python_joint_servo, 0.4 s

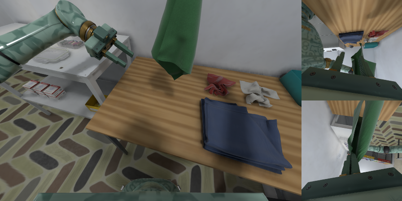R joints 126 32 -50 80 -110 106 119, 538 -104 1334, 42 70 -58, -89 19 -42, 2. L joints 102 39 -77 79 -65 93 65, 545 89 1048, -28 -83 -49, 86 -44 26, 43. Torso joints 219. Base. Head 0 52. Camera 195 0 1245, 62 0 -79, 0 -100 0
right.servo_j([2.203, 0.561, -0.873, 1.399, -1.919, 1.858, 2.069])
right.gripper.move(0.002)
left.servo_j([1.781, 0.685, -1.351, 1.375, -1.129, 1.629, 1.128])
left.gripper.move(0.043)
torso.move(0.219)
base.move(0.000, 0.000, 0.000)
head.move(0.000, 0.907)

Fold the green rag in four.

right.gripper.move(0.001)
left.servo_j([1.678, 0.733, -1.253, 1.460, -0.956, 1.443, 1.357])
